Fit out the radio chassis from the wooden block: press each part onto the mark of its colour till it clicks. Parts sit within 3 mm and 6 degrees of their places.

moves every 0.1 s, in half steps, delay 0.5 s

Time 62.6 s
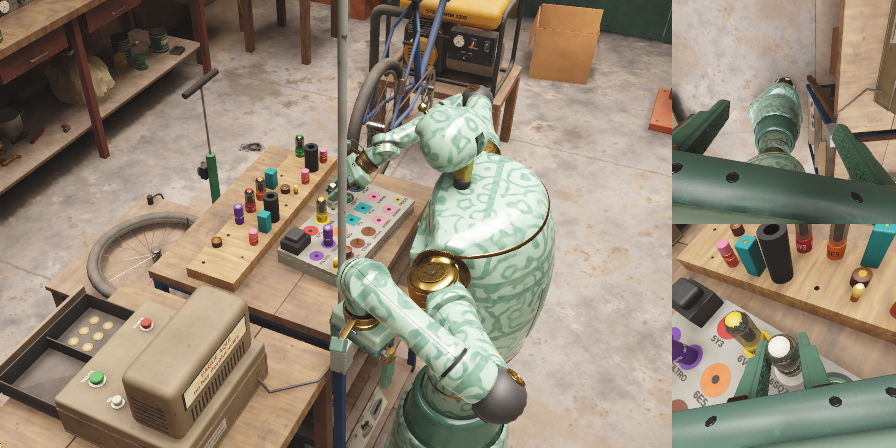C539 R497823672426565484478499597028e602763705 L517767470500600500428500569110e571746438

R503492498
R503504498
R502512499
R500512500
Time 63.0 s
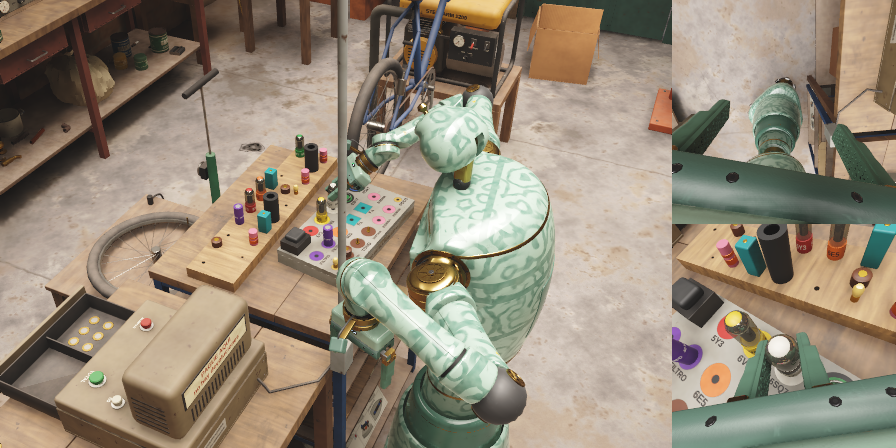C539 R497823673427566483478500598028e603763705 L516767470500600500428500569110e571746438

hold
hold
R500508500
R500514500
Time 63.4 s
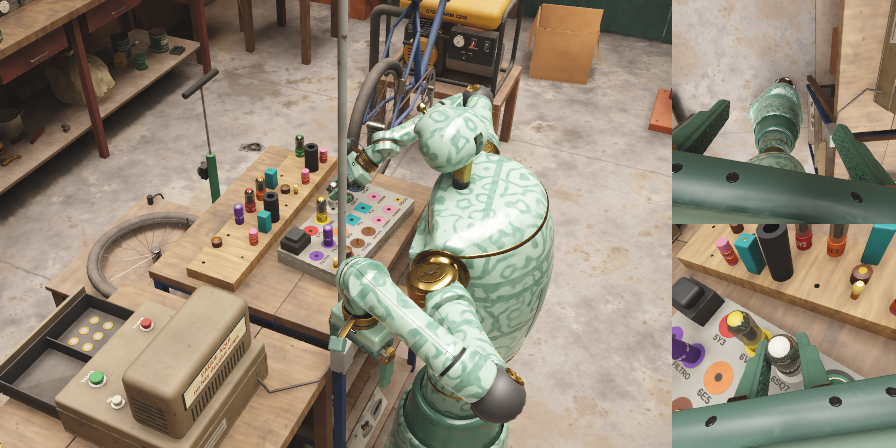C539 R498823672428567483478501598028e602763705 L516767470500600500428500569110e571746438

R501514502
hold
hold
hold
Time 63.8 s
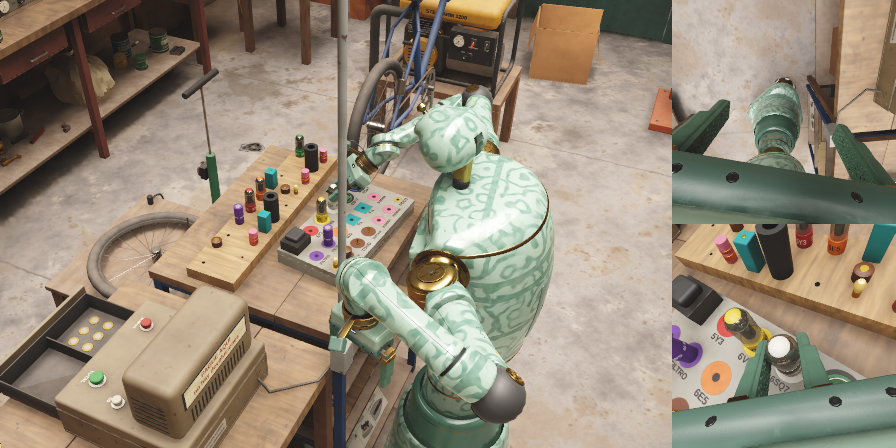C539 R497823672427567483478500598028e602763705 L516767470500600500428500569110e571746438

R497520500
R496528501
R493530501
R493526501
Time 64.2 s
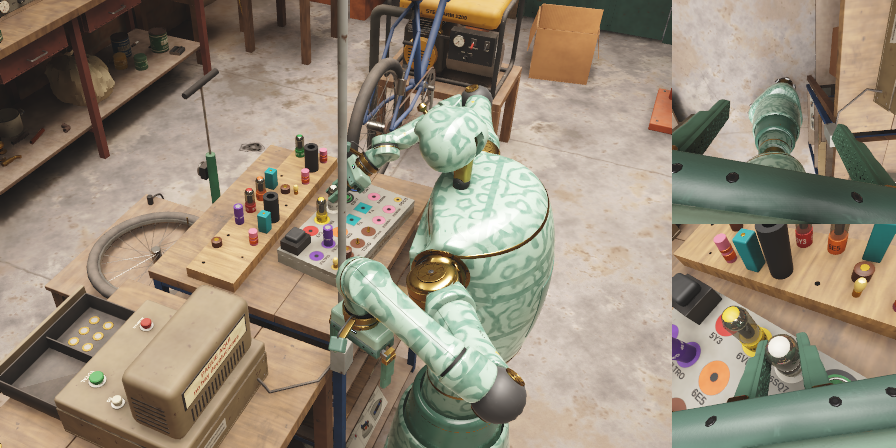C539 R497824672427566483478500598028e602763705 L516767470500600500428500569110e571746438

R496520501
R498512501
hold
hold
hold
